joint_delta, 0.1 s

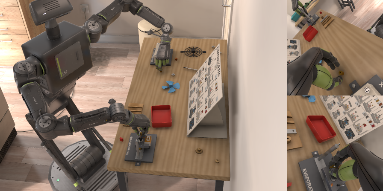R joints 73 26 -73 79 85 -61 -20, 551 -25 944, 0 0 -100, 38 92 0, 2, tips 15 37 125, 24 55 126, 6 55 125, -10 43 56, -22 42 51. L joints 64 102 -89 95 135 -63 -96, 285 487 898, 0 0 -100, -34 94 0, 25, tips 15 -27 125, 24 -67 125, 6 -66 125, -10 -40 66, -22 -39 59. Torso joints 436. Base. Camera 1368 -888 2193, -51 56 -65, 78 62 -7

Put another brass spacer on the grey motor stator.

R500502489500503512498498t501510497i498495498m500496498r500500500l501499501 L500500501500500499501499t500500500i500500500m500500500r500500500l500500500 B500500500
